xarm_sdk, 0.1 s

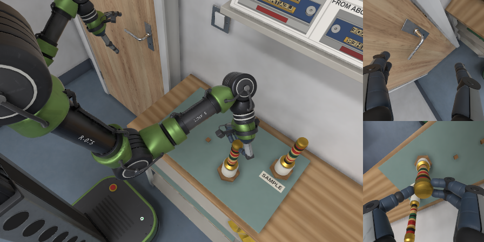R 483 -407 1034, 1 1 -100, 45 89 1, 28, tips 0 -24 128, 12 21 130, -12 21 130. L 531 258 1117, 64 10 -76, -61 -53 -59, 126, tips 0 75 145, 12 -74 147, -12 -74 147. Base. Camera 80 -552 1775, 39 39 -83, 68 -73 -2
right.set_servo_cartesian([483.1, -407.4, 1034.4, 179.5, 0.2, 153.3])
right.set_gripper_position(187)
right.move_thumb(0.0, -24.0, 127.8)
right.move_index(11.5, 21.0, 130.2)
right.move_middle(-11.5, 20.7, 130.2)
left.set_servo_cartesian([530.7, 258.0, 1117.1, -142.2, -16.3, -61.3])
left.set_gripper_position(850)
left.move_thumb(0.0, 75.2, 145.4)
left.move_index(11.5, -74.1, 146.5)
left.move_middle(-11.5, -74.1, 146.5)
base.move(0.0, 0.0, 0.0)

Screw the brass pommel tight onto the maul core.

right.set_servo_cartesian([482.7, -407.3, 1033.6, 179.8, -0.2, 166.3])
right.set_gripper_position(207)
right.move_thumb(0.0, -26.0, 127.8)
right.move_index(11.5, 22.9, 130.2)
right.move_middle(-11.5, 22.7, 130.2)
left.set_servo_cartesian([530.2, 258.4, 1117.3, -142.2, -16.3, -61.3])
base.move(0.1, 0.0, 0.0)
